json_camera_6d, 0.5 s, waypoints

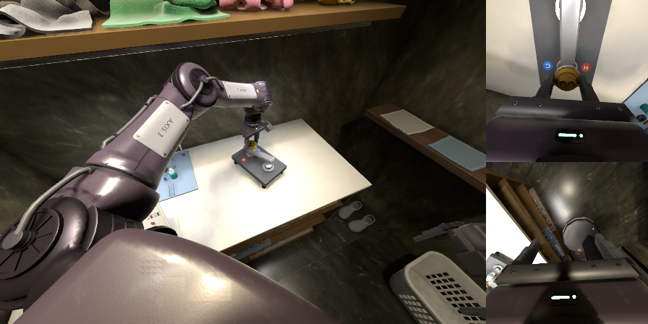R 408 220 328, 0 64 77, 3 77 -64, 110. L 42 -89 793, 0 64 77, -76 50 -42, 49. Base. Camera 688, 0 -64 -77
{"right": {"position": [0.408, 0.220, 0.328], "rotation": [1.000, -0.023, 0.015, 0.027, 0.767, -0.641], "gripper": 0.110}, "left": {"position": [0.042, -0.089, 0.793], "rotation": [0.648, 0.582, -0.491, -0.761, 0.497, -0.416], "gripper": 0.049}, "base": [0.000, 0.000, 0.000]}

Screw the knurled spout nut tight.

{"right": {"position": [0.408, 0.220, 0.328], "rotation": [1.000, -0.023, 0.014, 0.027, 0.767, -0.642], "gripper": 0.110}, "left": {"position": [0.043, -0.089, 0.793], "rotation": [0.647, 0.583, -0.491, -0.762, 0.496, -0.417], "gripper": 0.064}, "base": [0.000, 0.000, 0.000]}
